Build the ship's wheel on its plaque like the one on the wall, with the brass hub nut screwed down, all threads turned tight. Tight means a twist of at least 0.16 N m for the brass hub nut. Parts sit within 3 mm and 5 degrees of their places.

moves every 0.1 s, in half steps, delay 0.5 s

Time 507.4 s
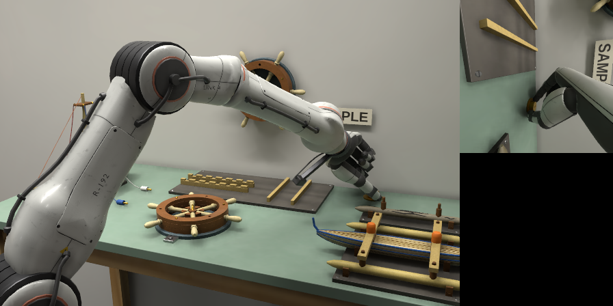C516 R584607525570571507489500599012t522542677i522589679m509562605r486557594l470556585e473522425

Rm500500495r500500496l501501496
Rr500500496
Rm500500496r500501497l500501497
hold
Rr499502498
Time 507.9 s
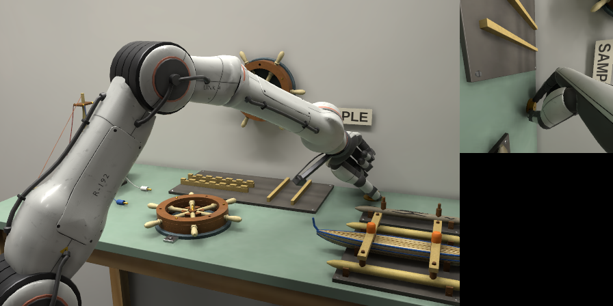C516 R584607525570571507490500599011t521542676i522587678m509562602r486557591l470556582e473522425

R499488498
R499472498
R495444496
R486418495500502500500m500500499
R470408492500504500500t500507498i501495498m500500498r500501499
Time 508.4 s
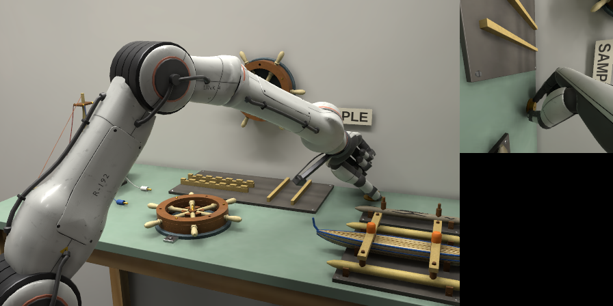C516 R584607525570571507489500599012t521542677i522587678m509563596r486558585l470558577e473522425

R445418485500508500500t500508498i501494498m500500497r500501498l500500498
R429446480500510500500t500509498i501493498m500501496r500501497l500501497
R424468480500510500500i501491498r500501497
R432488480498510501500t500510498i501490498m500501497r500501497l500501498
R436498482498510501500r500501498
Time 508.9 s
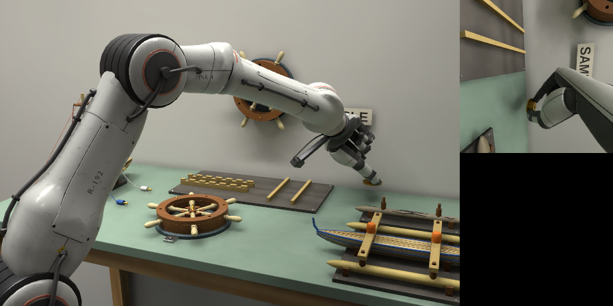C516 R583594525570571507490500600012t522542677i522587678m509563595r486559584l469558576e470519422

R439498484498508501500t501510497
R442498485498508501500
R444498484498508501500
R444500484498508501500
R444498484500508500500
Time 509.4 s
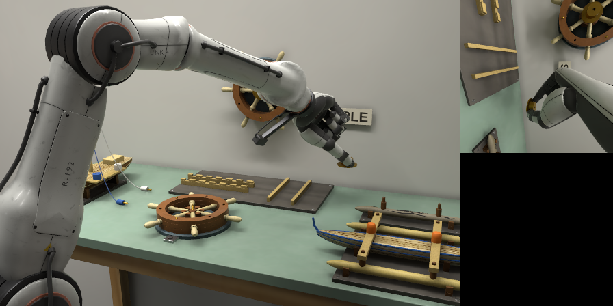C516 R565583520571571502498499600011t521543677i522587678m509564590r486560580l469559573e455510414

R436498482500510500500
R424498480498510501500
R409498477498512501500
R397498473498514501500
R387498470498516501500
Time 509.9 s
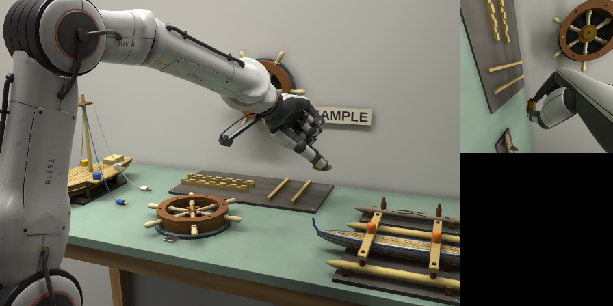C516 R548583516571571496506499600011t522543676i522587679m509564590r486560580l469559573e444505405

R383500468498516501500
R382500469498516501500
R382504469498518501500
R383510471497518502500
R389518472498516504500
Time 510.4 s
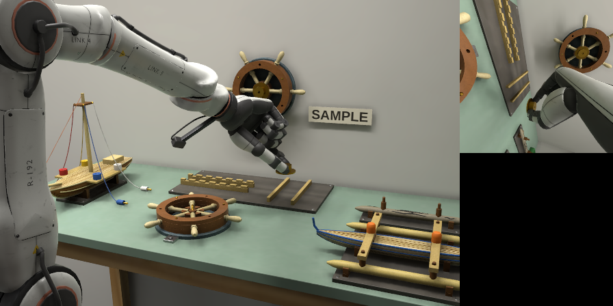C516 R526583510570571490515499599011t522543676i522587679m509564590r486560580l469559573e435503397

R394526473498516504500
R415528478497514502500
R439526484495510504500
R464518491
hold
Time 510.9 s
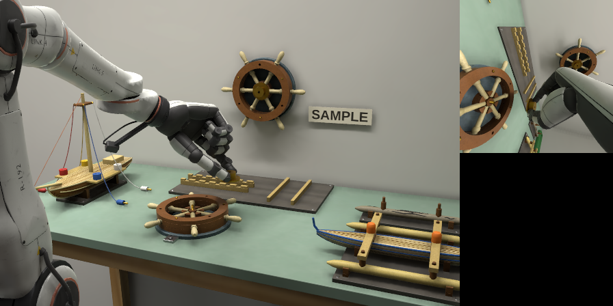C516 R494584501568570480529498596011t522543676i522587679m509564590r486560580l469559573e430503384

R496502498498502501500
R500500497
hold
R502504499
R502508499
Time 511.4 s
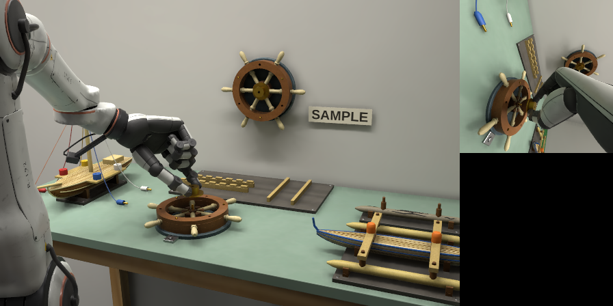C516 R476590497566571475537499593011t522543676i522587679m509564590r486560580l469559573e431503385

R503514498
R503520498502500499500
R502520499
R499514498
R500506500
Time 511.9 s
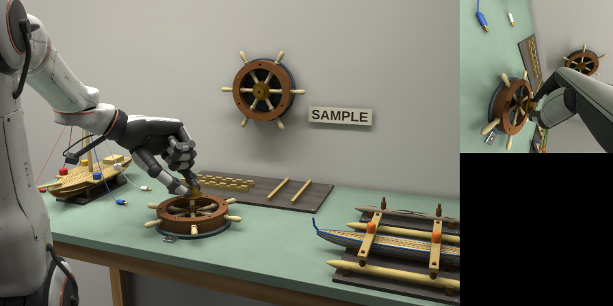C516 R476591497566571474538500593011t522543676i522587679m509564590r486560580l469559573e431503385

R502502499
hold
Rt500509498i502490497m500500499r499501499
hold
hold
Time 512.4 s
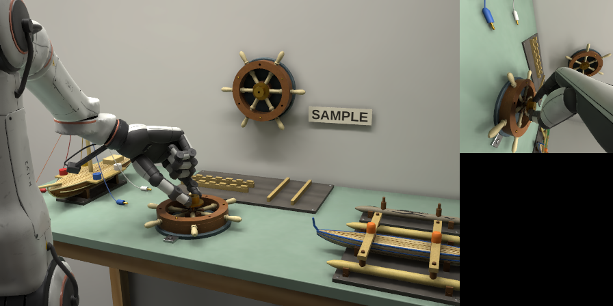C516 R477595496566571474538499593011t522543676i522587679m509564590r486560580l469559573e431503387

hold
R502500499
hold
hold
R502498499
hold
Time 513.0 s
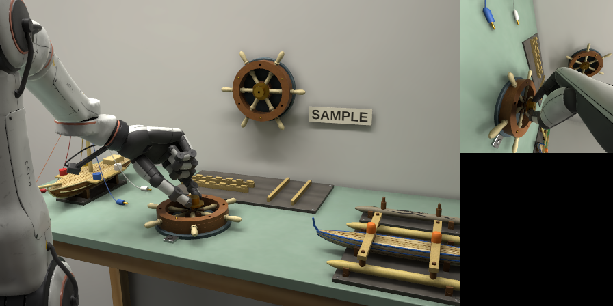C516 R477596496566571474538499593011t522543676i523586678m509564589r485561579l468559573e431503387

hold
R500500500502500499500
R500502500
R502506499
R500508497
R500510497
R502498499t504509498i501491497
hold
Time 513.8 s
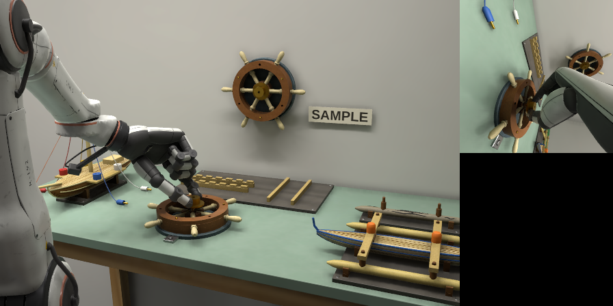C516 R477596497566570475538498593011t521543676i523586678m509564589r485561579l468559573e431503388

hold
hold
hold
hold
R500498497
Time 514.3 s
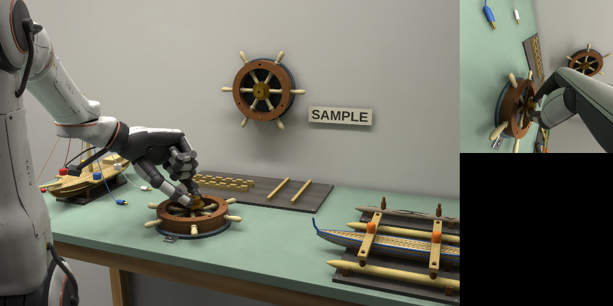C516 R477596497566570474538498593011t521543676i522586678m509564589r485561579l468559573e431503388

R499496498499500498500
R496496498499500496500
R494496499498500494500
R494498499497500492500
R496500501495500494500
R497500500498500497500
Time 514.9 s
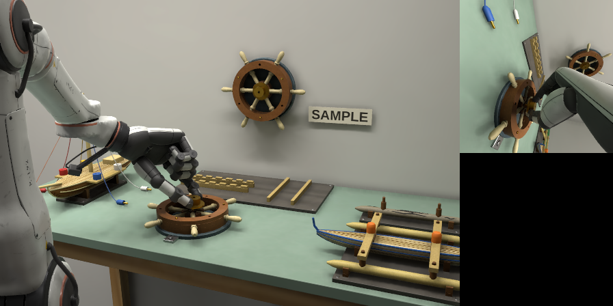C516 R477596497566570474538498593011t522543676i522586678m509564589r485561579l468559573e431503388

hold
hold
hold
R500502500
R500504500t500510498
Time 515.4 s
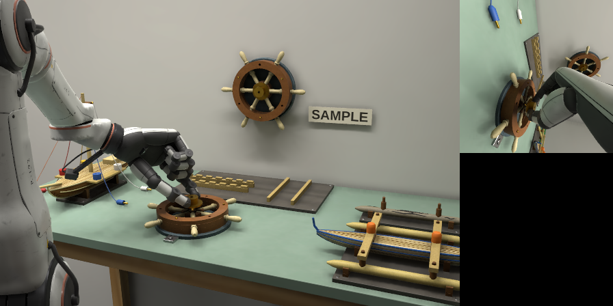C516 R476596496570566473537499593011t523543676i522586678m509564589r485561579l468559573e430503390

R502506499
R502506499
R500506497
R499508498
R500508500
R502506499
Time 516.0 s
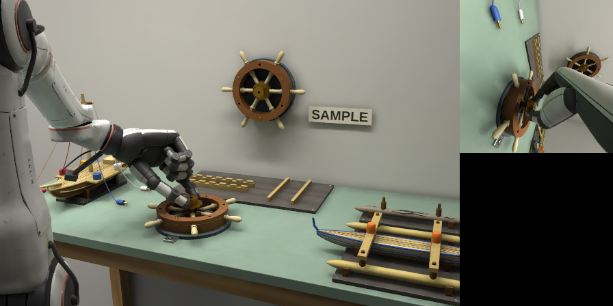C516 R476596497570566473538498593011t522543676i522586678m509564589r485561579l468559573e430503391

hold
hold
R502498499
hold
hold
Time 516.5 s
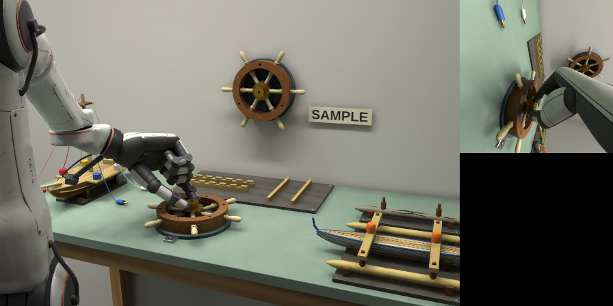C516 R476598497570566473537499593011t521544676i522587678m509564589r485561579l468559573e430503392

hold
R500500497t501505499i500495499
R500502497t500501500i500499500
Rt500499500i500501500
Rt500498500i500501500
R502500496504494505500t501497500i500502500
R504498495505488511500t501497500i500502500
R507496493506478518500t501493500i500508499m500498504r500498503l501498503
R507496493506472525500t501492500i500509499m500499506r501496505l501497504
R506494491505470528500i499509500m500499511r500497509l501498508
R504492492504470526500t500498500i499502500m500499510r500499506l501499506
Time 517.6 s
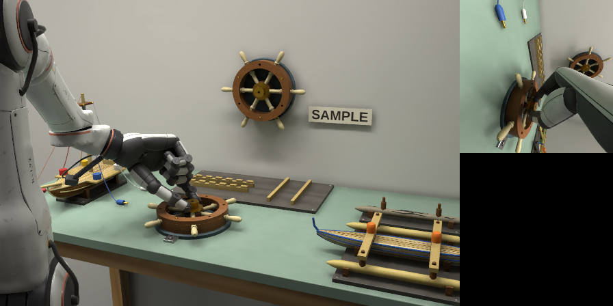C516 R476599497570567474536498593013t521542676i522589678m509564589r485561579l468559573e430503390

R504492495505474524500t500502500i500499500m499500508r500500504l501499505
R505494496504480519500i500497500m499499504r500500503l501499504
R505496496502484516500m499500503r500500503
R503498498502486513500m500500503r500500503
R503496498502488513500m500501502r500500503
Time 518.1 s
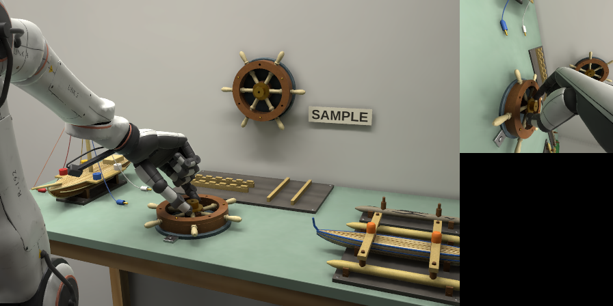C516 R476599496560580490516500599026t522534676i521599678m509562598r486557587l469556579e430503375

R503498498501490512500
R503498498498490511500
R502498499498488511500l500500501
R502498499500488510500
R502498499500488510500
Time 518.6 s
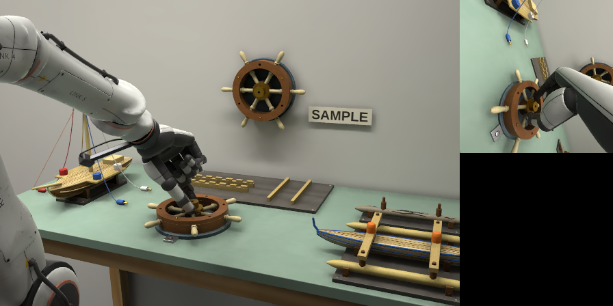C516 R476598496548588501499499600022t522536676i522597678m509561605r486557592l470555584e425505368

R504498499498488511500
R504498499498486514500
R504498499497482517500
R504498499496480518500
R507496500494476522500
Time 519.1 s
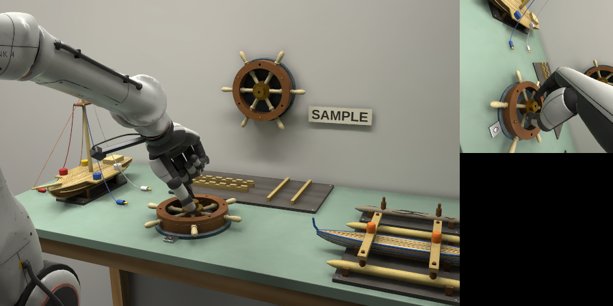C516 R477598495539592505488499599023t522536676i522597678m509562605r486557594l469555585e423505369

R507496500490470524500
R510496500490468527500
R510498500487468527500
R507500500488474521500
R504500499491482514500
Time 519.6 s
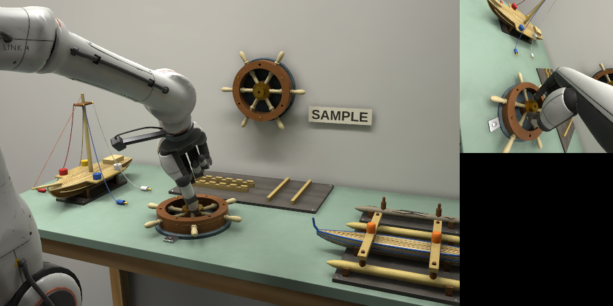C516 R477598495525597507473500596023t522536676i522597678m509562605r486557594l469555585e423504375

R502500499493492507500
hold
hold
hold
R502500499t500502500i500498500
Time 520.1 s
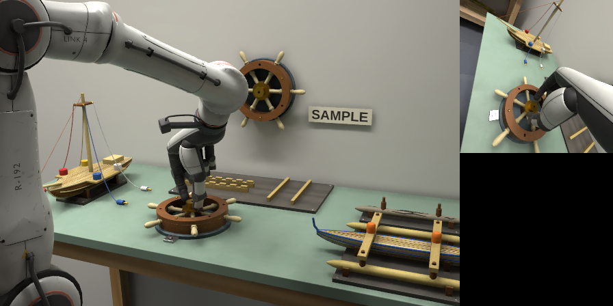C516 R478597495502600502448499585023t522536676i522597678m509562605r486557594l469555585e433503392

R503500498t500504500i500496500
Rt500504500
Rt499504500i499496500
R499500498500504500500t499504500i499496500
R499500498500506500500t500504500i500495500
R500498500500514500500t500504500i501495500
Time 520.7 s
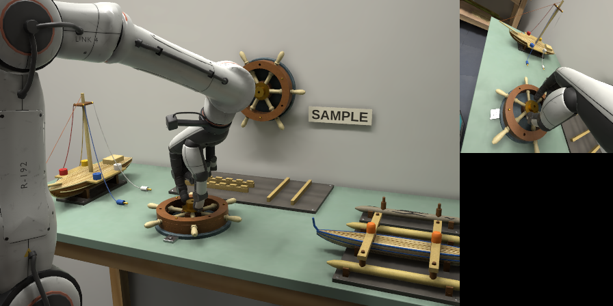C516 R478597495500600500446500584020t522537676i522596678m509562605r486557594l469555585e436503395

R500498500500526500500t500504500i501495500
R499498498500544500500t500501500i500498500
R499500498502560499500t501505498i500494498m500500498r500500498l501501498
R499498498502562499500t502510497i501490497m500499495r500500496l501501496
R499498498502554499500t502512496i501488496r500500496
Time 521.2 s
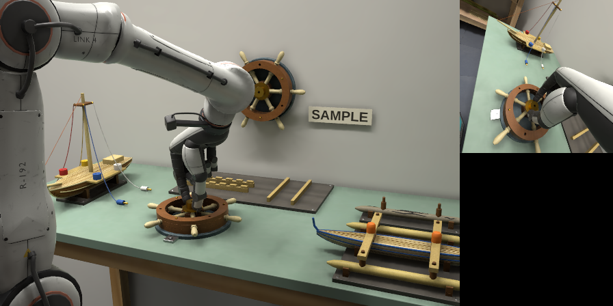C516 R478597495500600500450500586012t521543677i522590678m509562605r486557594l469555585e436503394

R500498497500548497500t502512497i502487496m500500495r500500496l501501496
R500498497499548498500m500500495r500500496l501501496
R499498498499544498500r500500496
R499498498499542498500m500500496r500501496l500501497
R499498498500542497500m500500496r500501496l500501497
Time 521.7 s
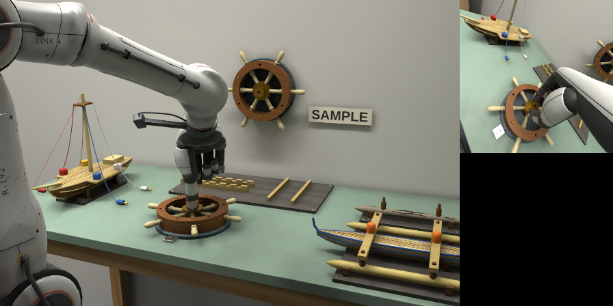C516 R478598495499600500497500600009t521544676i522589678m509561601r486557590l470556581e426503383

R499498498499540498500
R499498498499540498500m500500496r500501496l500501497
R500498497499542498500
R500498497499544498500m500501497r499501497l500501498
R502498499499544498500
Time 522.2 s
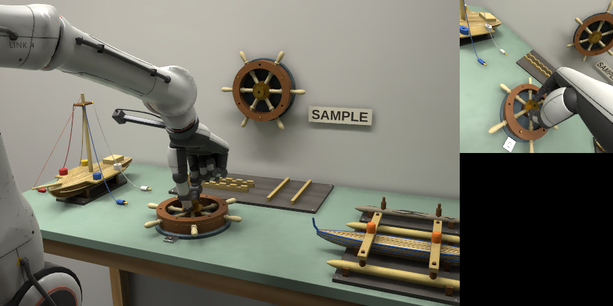C516 R478597495499600500534500594009t521545676i522589678m509562596r486558585l470558577e424504376

R500498500497544500500m500502498r499502499
R500498500497554500500
R502498499500568500500
R500498500499576498500
R500498500497586500500
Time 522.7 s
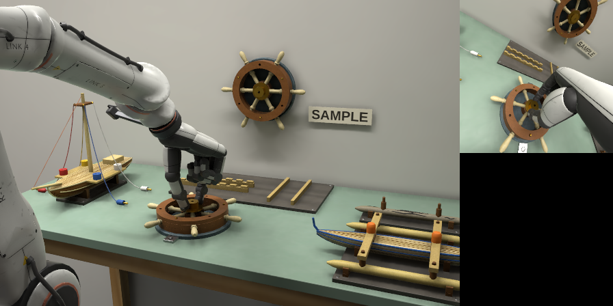C516 R478597495500600501568500574009t522545676i522589678m509562590r486559580l469559573e425504374

R500498500497594500500
R500496500498598501500
R500496500497596502500
R500498500497596502500
R499498498497596502500
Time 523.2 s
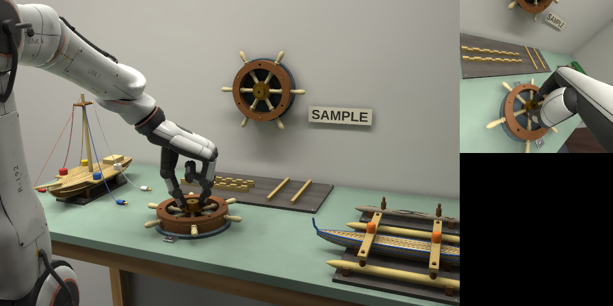C516 R478598495500600501599500514010t522545676i522589678m509564589r485560580l469559573e430503387

R499498498497596502500
R499498498498596504500
R499498498500596503500
R499498498500594503500
R499498498500596503500
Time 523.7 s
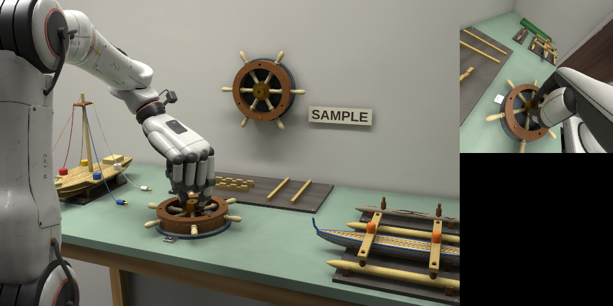C516 R478597495501600501572500430010t522545676i522589678m509564589r485560580l469559573e435507415

R500498497500592503500
R500498497501584502500
R499498498501572502500
R499498498502554503500
R500498497502534503500
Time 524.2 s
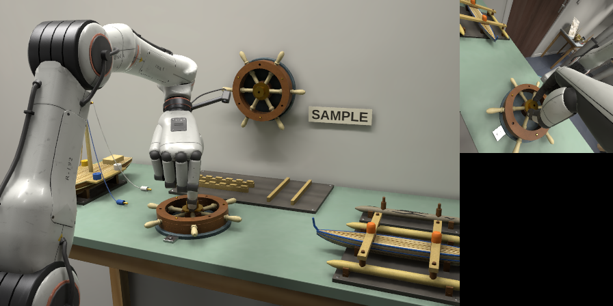C516 R478598495501600500498500400010t523545676i522589678m509564589r485560580l469559573e442514430

R499498496503516500500
hold
R499496498
hold
R499498498
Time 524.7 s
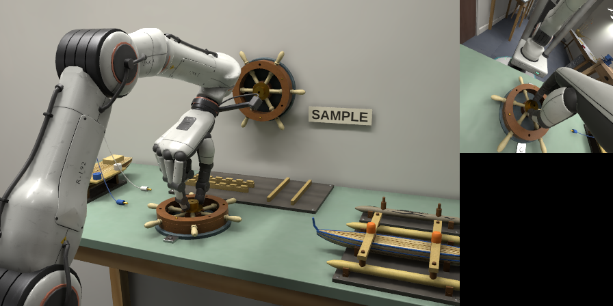C516 R478598495500600499436499423010t523545676i522589678m509564589r485560580l469559573e451517433

Rt500508498i501492498
R500496500t500502500i500498500
R500496500500498500500t500499500i500501500
R500496500500496500500t500498500i500501500
R499496498500492500500t500498500i500502500
R500498497500484500500t500497500i500502500
R500498497500472500500t500495500i500505500m500500503r500499502l500499502
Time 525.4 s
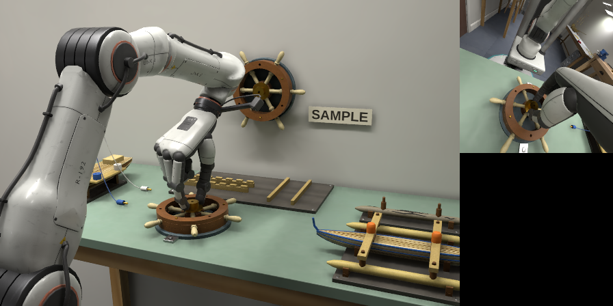C516 R478598495500600500433500426011t522544676i522588678m509564589r485560580l469559573e452517432

R502498499500450500500t499496500m500495506r500498506l500500504
R499498498500430500500i499503500m500499508r500499505l500498505
R499498498500416497500m500497507r500498509l501497508
R499500498500408497500m499501510
R499498498499402498500t500499500r500499507l501499505
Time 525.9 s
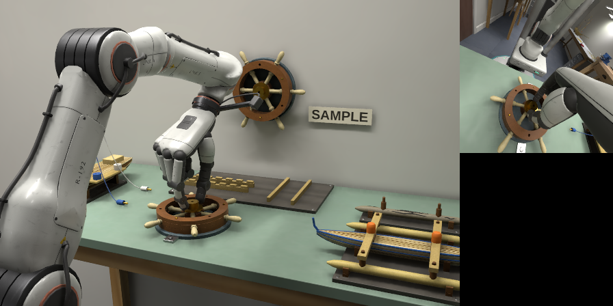C516 R478597495500600500440500420016t522541677i522592678m509564589r485560580l469559573e451517433

R499498498499402498500r500500503
R499498498500404497500m500501502r500500502l501500502
R500498497500404497500m500501502
R500496497500404497500
R499496498502406499500
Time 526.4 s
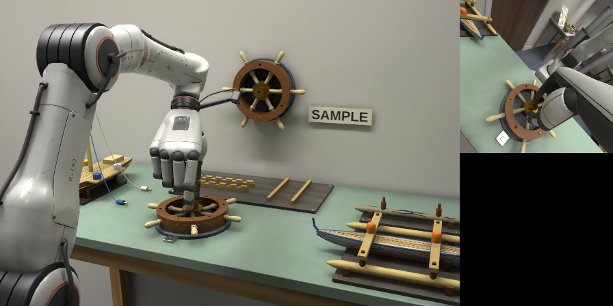C516 R478597495499600501499501400019t522538676i521596678m509560599r486557590l469556582e444514431

R499498498502402499500
R500498497502404499500
R500498497503404500500
R500498497503406500500
R500498497504414499500i501500500
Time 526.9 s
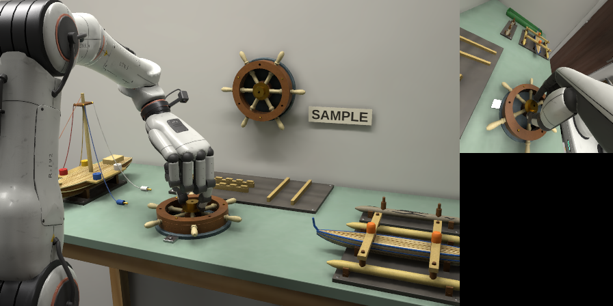C516 R478597495499600499578500438021t521537676i521596678m509562605r486557594l470556584e434506413

R500498497504418499500
R499498498504434499500
R500496497504446502500
R500498497504456502500i499500499
R502498499503456500500
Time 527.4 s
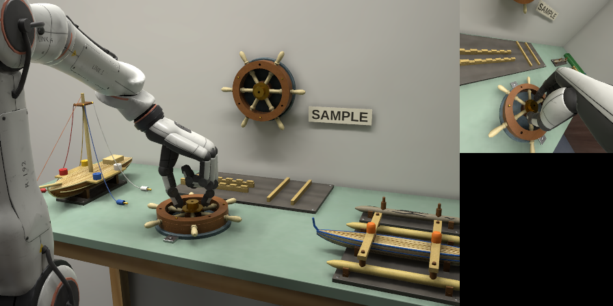C516 R478597495499600498597501523021t522537676i521596678m509562605r486557594l470556585e430503386

R500498500503458500500i499500500
R502498499504460502500
R502498499502462503500
R502498499501462502500
R500498500501460502500
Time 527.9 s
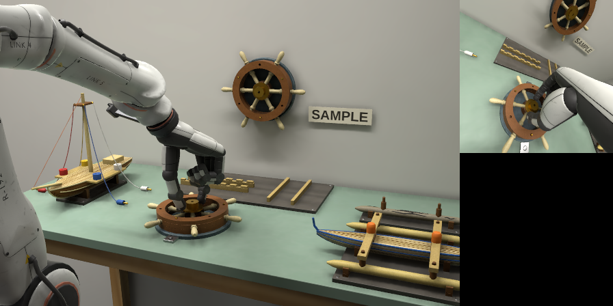C516 R478597495500600499563501577021t522537676i522596678m509562606r486557594l470556585e425504374

R500498500501458502500
R503498500501456502500
R502500499502456503500
R502500499502454503500
R502500499501448502500
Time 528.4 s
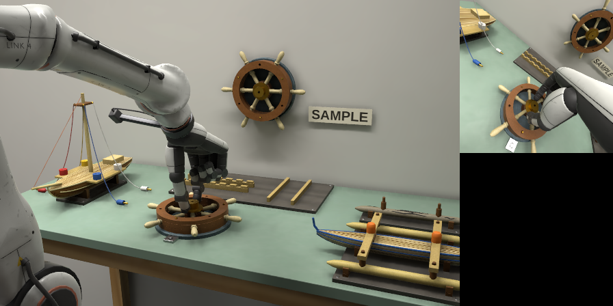C516 R478597495501600499530501595021t522537676i522597678m509562606r486557594l470556585e424504376

R503498500501438502500
R501500502500436503500
R500500500500450503500
R502500499500468503500
hold
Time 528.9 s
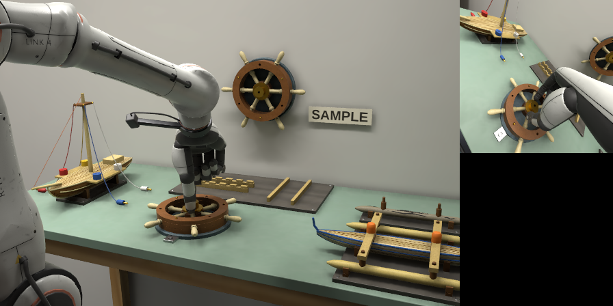C516 R478597495501600500493500600021t522537676i522597678m509562606r486557594l470556585e426503383

R502500499498498501500
R499500498498500501500
hold
hold
Rt500504500i500495500
